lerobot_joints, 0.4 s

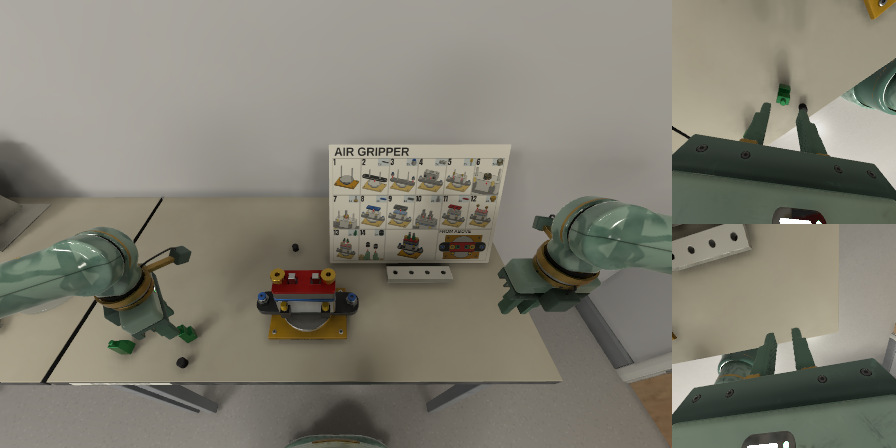R joints 89 75 -102 130 104 -92 83, 338 -321 142, 0 0 -100, 1 -100 0, 23. L joints 45 72 -63 128 96 -98 -151, 329 319 93, 0 0 -100, -81 -58 0, 37. Torso joints 378. Base. Head 0 48. Camera 131 0 593, 67 0 -74, 0 -100 0
{"right_j1.pos": 88.7, "right_j2.pos": 75.4, "right_j3.pos": -101.7, "right_j4.pos": 129.7, "right_j5.pos": 104.4, "right_j6.pos": -92.3, "right_j7.pos": 83.0, "right_grip.pos": 20, "left_j1.pos": 45.5, "left_j2.pos": 72.4, "left_j3.pos": -63.5, "left_j4.pos": 127.6, "left_j5.pos": 96.0, "left_j6.pos": -98.1, "left_j7.pos": -151.0, "left_grip.pos": 33, "t1.pos": 377.9, "forward.pos": 0.0, "left.pos": 0.0, "turn_left.pos": 0.0, "pan.pos": 0.0, "tilt.pos": 48.0}

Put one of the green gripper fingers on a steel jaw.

{"right_j1.pos": 88.7, "right_j2.pos": 75.4, "right_j3.pos": -101.7, "right_j4.pos": 129.7, "right_j5.pos": 104.4, "right_j6.pos": -92.3, "right_j7.pos": 83.0, "right_grip.pos": 20, "left_j1.pos": 43.5, "left_j2.pos": 70.8, "left_j3.pos": -64.2, "left_j4.pos": 125.3, "left_j5.pos": 92.5, "left_j6.pos": -95.8, "left_j7.pos": -152.4, "left_grip.pos": 33, "t1.pos": 377.9, "forward.pos": 0.0, "left.pos": 0.0, "turn_left.pos": 0.0, "pan.pos": 0.0, "tilt.pos": 48.0}
